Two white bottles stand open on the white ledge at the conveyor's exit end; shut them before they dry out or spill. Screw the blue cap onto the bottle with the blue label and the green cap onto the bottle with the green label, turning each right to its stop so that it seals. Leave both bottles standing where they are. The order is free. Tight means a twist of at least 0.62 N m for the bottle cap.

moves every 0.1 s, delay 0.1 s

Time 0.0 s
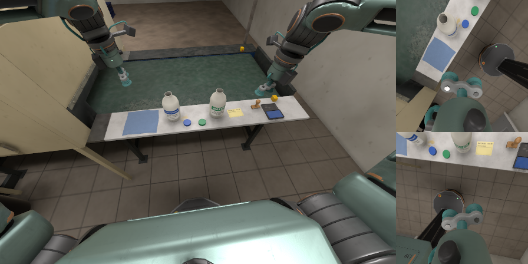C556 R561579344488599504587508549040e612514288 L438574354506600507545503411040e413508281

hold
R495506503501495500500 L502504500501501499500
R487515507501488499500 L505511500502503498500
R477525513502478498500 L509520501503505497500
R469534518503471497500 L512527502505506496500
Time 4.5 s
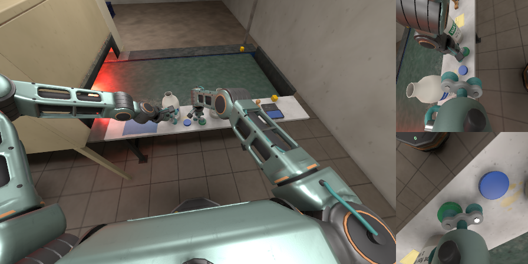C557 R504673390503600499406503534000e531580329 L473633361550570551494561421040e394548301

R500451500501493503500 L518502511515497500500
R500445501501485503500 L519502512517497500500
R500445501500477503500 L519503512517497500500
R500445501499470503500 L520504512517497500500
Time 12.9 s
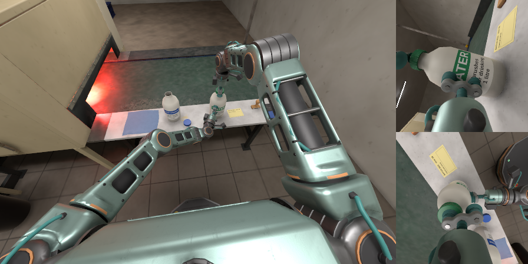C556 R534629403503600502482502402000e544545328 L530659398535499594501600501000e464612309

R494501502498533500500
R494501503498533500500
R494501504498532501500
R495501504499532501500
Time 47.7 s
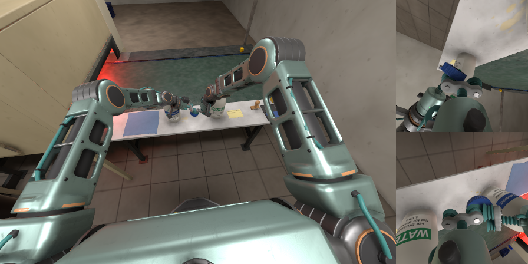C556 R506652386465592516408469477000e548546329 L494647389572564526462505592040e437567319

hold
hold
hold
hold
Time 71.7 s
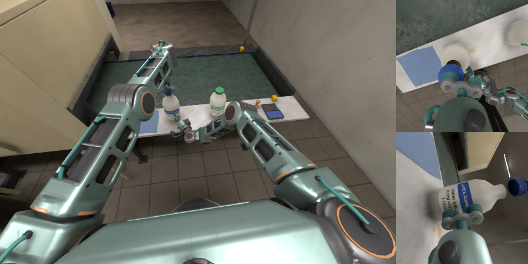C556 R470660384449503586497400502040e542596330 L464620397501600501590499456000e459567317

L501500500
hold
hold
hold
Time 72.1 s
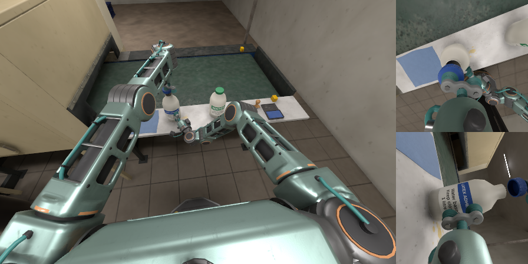C556 R470660384449503586497400502040e541596330 L464620398501600501590499456000e459568317

L500505502498500498500
L502510504498500499500
L502512503
L501511502e499504500
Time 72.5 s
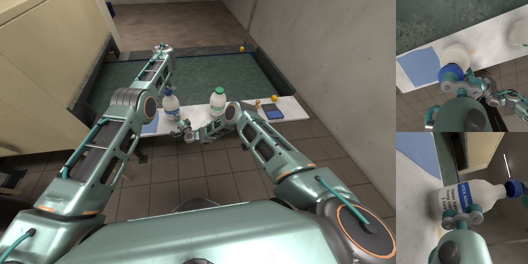C556 R470660384449503586497400502040e542596330 L465622399500600500590500456000e459571317

L500508500e498499500
Re500500501 L499505499e498496500
Re501502504 Le498498500
Re502501506
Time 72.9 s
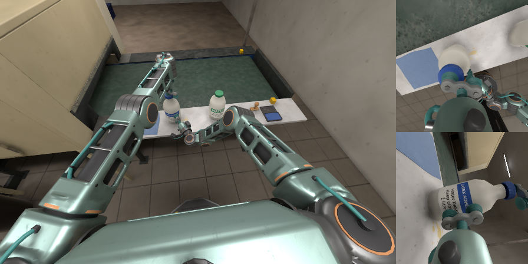C556 R470665384449503586497400502040e541601329 L464631399500600501590500456000e458577318

Le499500500
hold
L500498499
hold
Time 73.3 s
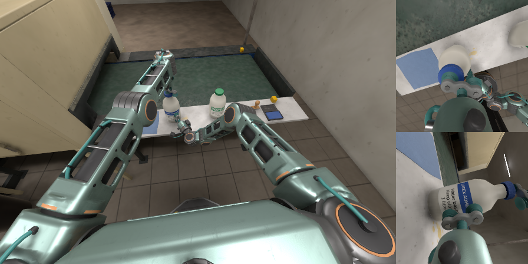C557 R470662384449503586497400502040e541598330 L464628399500600500590500456000e458574317

hold
hold
hold
hold
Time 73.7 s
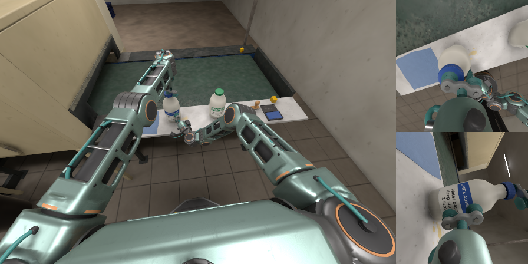C557 R470662384449503586497400502040e541599330 L464628399500600500590500456000e458575317

L499501498e499493500
Le498491500
Re501501501 L499501499
Re502502505
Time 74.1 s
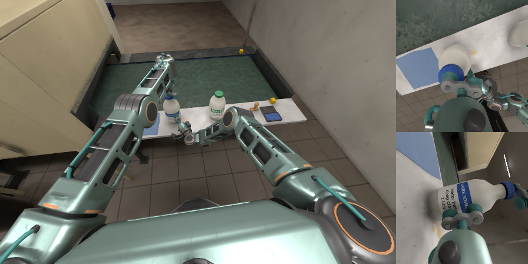C556 R470667384449503586497400502040e540603329 L464633399500600500590500456000e458577318

Re503502507
Le498496500
hold
hold
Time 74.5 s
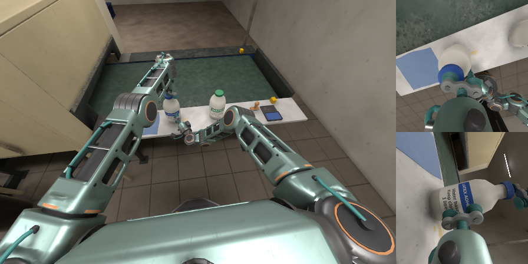C557 R470665384449503586497400502040e541601329 L464631399500600500590500456000e458576317

hold
L500501499
R500500501
hold
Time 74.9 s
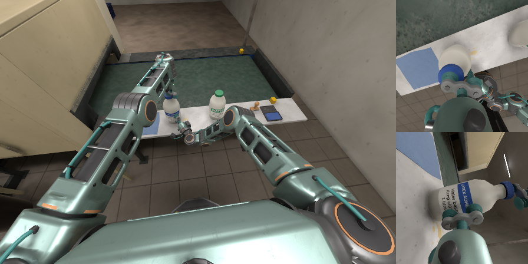C556 R470665384449503586497400502040e541601329 L464631399500600500590500456000e458575318

hold
hold
hold
hold
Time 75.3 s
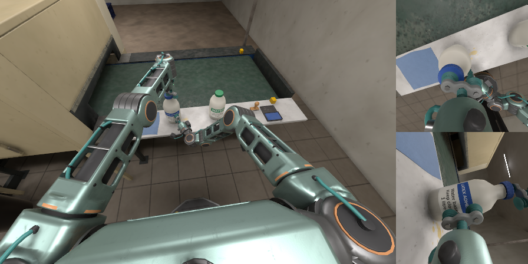C556 R470665384449503586497400502040e541601329 L464631399500600500590500456000e458575318

hold
hold
hold
hold
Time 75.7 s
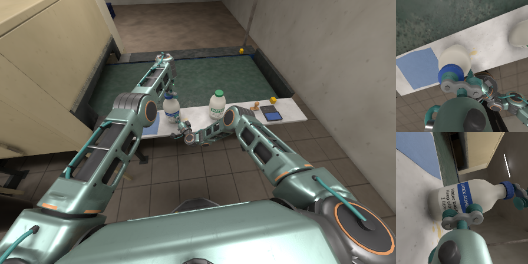C556 R470665384449503586497400502040e541601329 L464631399500600500590500456000e458575318

hold
hold
L500500498
Le499491500
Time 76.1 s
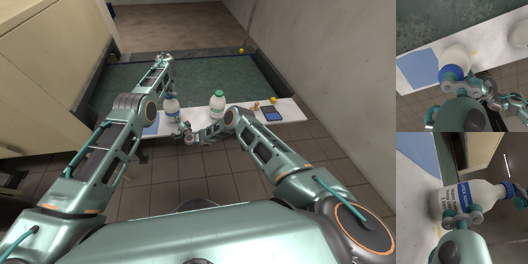C556 R470665384449503586497400502040e541601329 L464631399500600500590500456000e458575318

Le498489500
Le497491500
Le498493500
Le498493500
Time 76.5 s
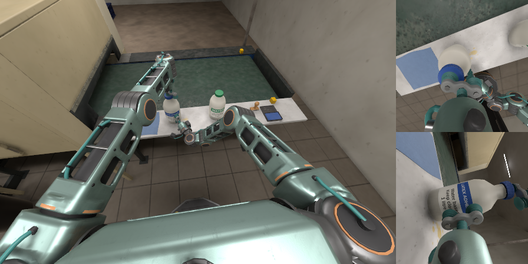C556 R470665384449503586497400502040e541601329 L464631399500600500590500456000e458574318

L500501499e498493500
Le498494500
Re500501501 L500501499
L500503499e499502500
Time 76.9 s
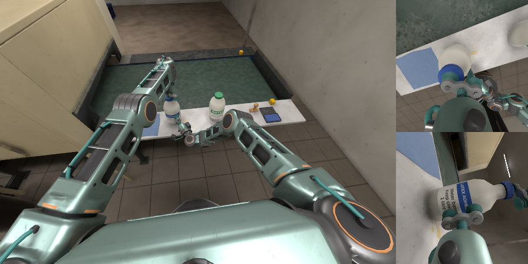C556 R470669384449503586497400502040e540606328 L464636399500600500590500456000e457577318

Re502501506 Le498500500
R500499501
hold
hold
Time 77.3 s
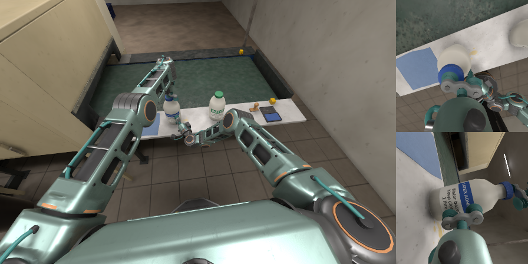C557 R470667384449503586497400502040e541604328 L464634399500600500590500456000e457576318

hold
hold
hold
hold
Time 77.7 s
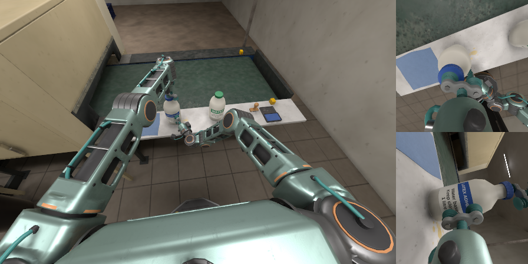C556 R470667384449503586497400502040e541604328 L464634399500600500590500456000e457576318

L499500498
hold
L499500499
hold
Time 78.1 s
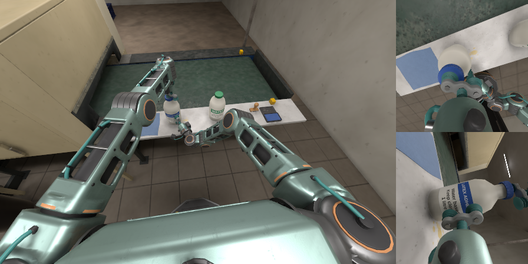C556 R470667384449503586497400502040e541604328 L464634399500600500590500456000e457575318

L500502499
hold
L500502499
hold
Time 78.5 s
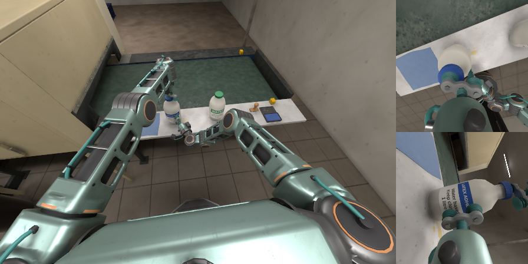C556 R470667384449503586497400502040e541604328 L464635399500600500590500456000e457575318

L500502499
L500502499
L500503499
L500502499
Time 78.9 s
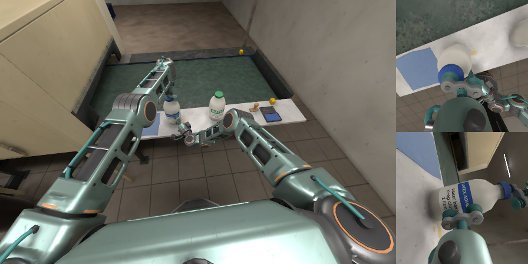C556 R470667384449503586497400502040e541604328 L464636399500600500590500456000e457576318

L498504499
L498501499499499499500
hold
L499500500499500500500
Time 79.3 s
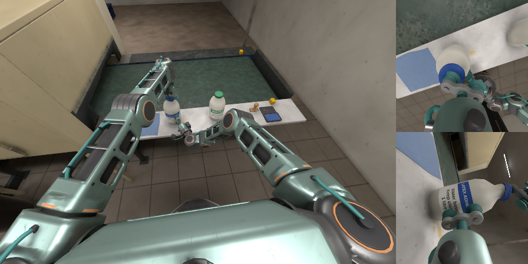C556 R470667384449503586497400502040e541604328 L464635399503600500590497456000e456576318

hold
hold
hold
L499501499502499500540
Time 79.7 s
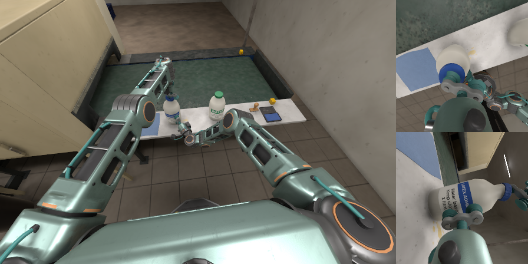C556 R469667384449503586497400502040e541604328 L464635399503600499590497456000e456577318

L500499499503499497500
L501497500502499494500
L502497500502500491500
L502496501502500490500
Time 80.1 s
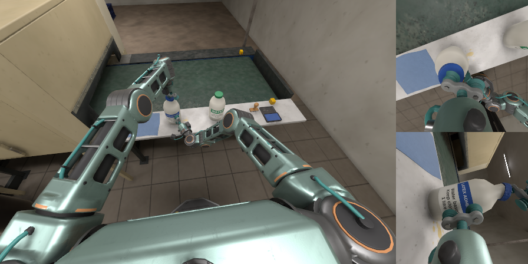C556 R470667384449503586497400502040e541604328 L465635399509600503590493456040e455572318

L502495500502500491500
L502494500502499493500
L502493500502500495500
L501493500501500497500
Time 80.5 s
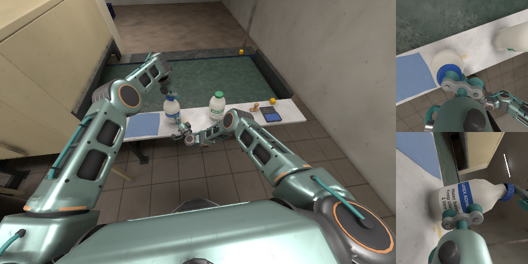C557 R470667384449503586497400502040e541604328 L466633399521598506588484456040e449567318

L500492500500500498500
L501492500500500498500
L501491500501500498500
L500490500
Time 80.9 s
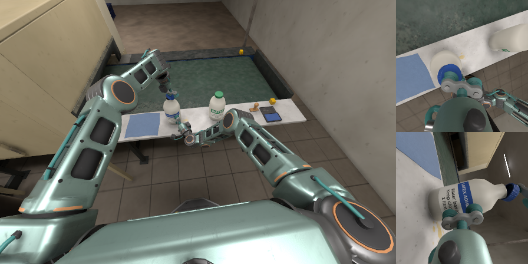C557 R470667384449503586497400502040e541604328 L466629399524597507588481456040e446564318

L499490500
L500493500
L500495500
L500497500
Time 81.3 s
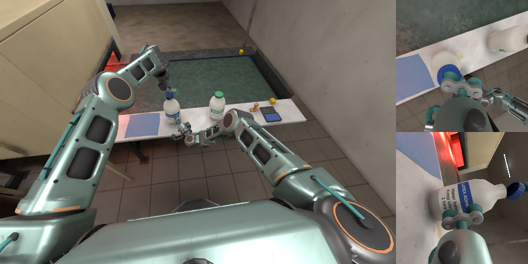C556 R470667384449503586497400502040e541604328 L466626399525597507588481456040e446562318

hold
hold
R512500495
R525499490500499499500 L501500499
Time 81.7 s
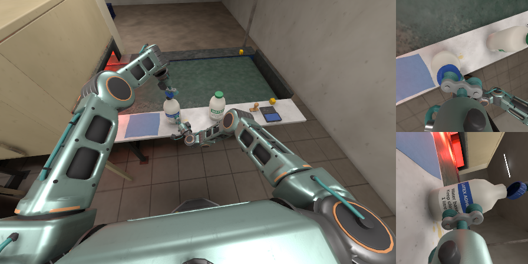C556 R470667384449503586497400502040e541604328 L466625399525597507588481456040e446561318

R538497489497496491500 L508498494503501499500
R544495491495492483500 L516496489506503499500
R541492495494487478500 L525494482511505498500
R535491499494483477500 L531496477513506498500
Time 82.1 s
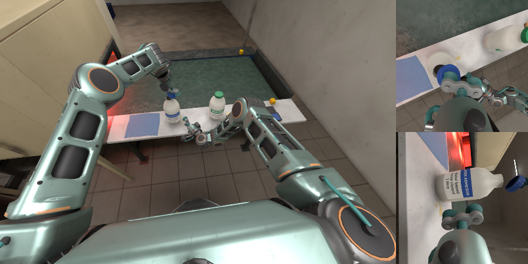C557 R486666380443516581481402506040e548593332 L470625396526596512586483452040e441556317

R531492501494480477500 L533503478514506498500
R529492503494478477500 L531516480514506498500
R527492505496476479500 L528527484513506498500
R524492507498474481500 L524532487512506498500
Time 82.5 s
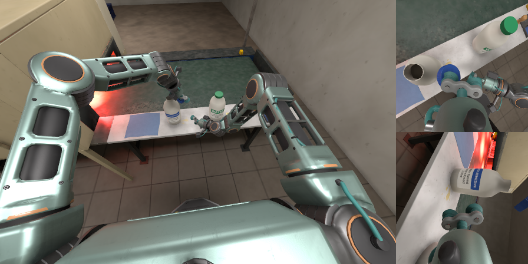C556 R499663381432542560449414503040e555571335 L484629387530591529581492442040e429549315

R516491512500471484500 L521535489511505499500
R509490516502469486500 L519535489510505499500e503517505
R501490518505472489500 L517531491508504499500
R495492517506477493500 L513524494507503499500
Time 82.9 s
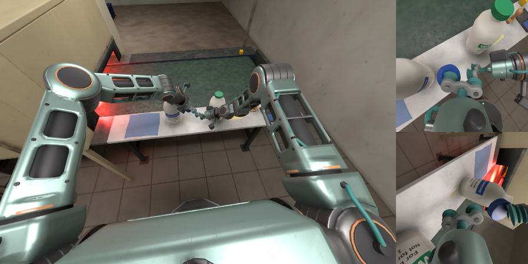C556 R505659386425558531435428476040e555564334 L492643383534585540576500435040e428556316

R494495512504484496500 L508516495505502500500
R496497507502491498500 L504508497
R498498503501496500500 L502503498501501500500
hold
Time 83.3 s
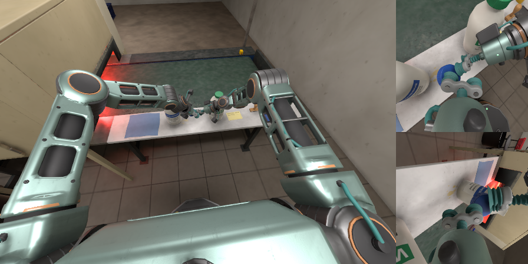C557 R503657390423561519438433459040e555568335 L496649381535583544575504434040e430561317

R500500499
hold
hold
hold
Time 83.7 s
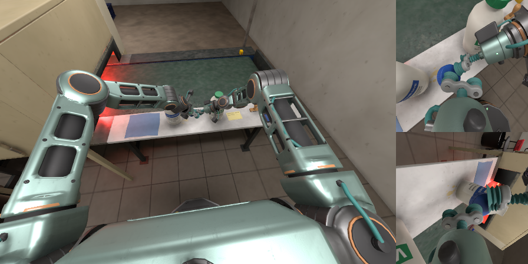C557 R503657390422560518438433459040e555569335 L496649381535583544574504433040e430561317

hold
L500499501
hold
hold
